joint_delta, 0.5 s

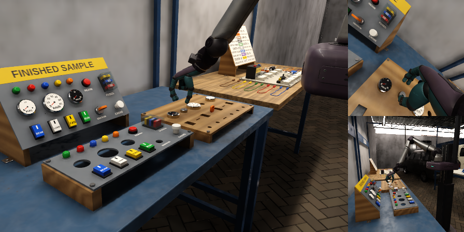R joints 38 63 22 96 -6 -11 -27, 595 -146 58, 3 0 -100, 100 0 3, 36, tips 15 21 124, 24 72 125, 7 73 125, -10 40 66, -21 39 59. Torso joints 866. Base. Camera 58 682 335, 53 -78 -33, -82 -57 4

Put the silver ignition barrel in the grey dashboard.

R538574514451454493485499t500501500i500500500m500501500l500500500 B500500500
